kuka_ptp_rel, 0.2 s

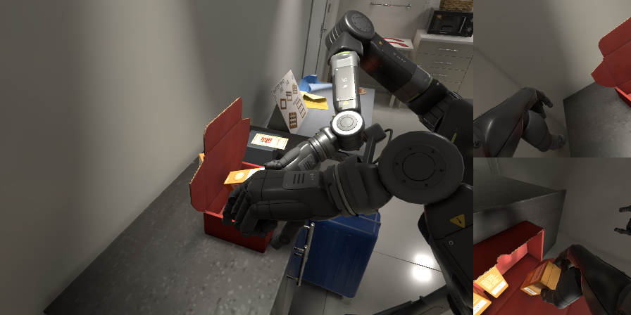R joints 125 18 -122 120 43 -60 26, 496 -32 156, 79 -41 -46, 33 91 -24, 27, tips 15 16 124, 14 71 125, 6 45 63, -10 43 56, -22 42 51. L joints 86 58 -54 111 64 -76 37, 522 246 271, 34 -7 -94, -92 19 -35, 41, tips 15 -8 125, 15 -85 126, 6 -44 74, -10 -40 66, -22 -39 60. Torso joints 379. Base. Camera 535 552 587, 3 -84 -54, -100 -5 2

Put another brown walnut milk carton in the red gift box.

R: PTP_REL {A1 -3.07, A2 -0.23, A3 -1.06, A4 -0.46, A5 -3.75, A6 -0.58, A7 1.49}
R: GRIP(12.3)
R: SET_thumb({thumb_x -1.2, thumb_y -3.2, thumb_z 2.2})
R: SET_index({index_x -0.1, index_y 3.7, index_z 2.4})
L: PTP_REL {A1 -0.01, A2 -0.06, A3 -0.03, A4 -0.12, A5 -0.02, A6 0.04, A7 -0.06}
L: GRIP(41.2)
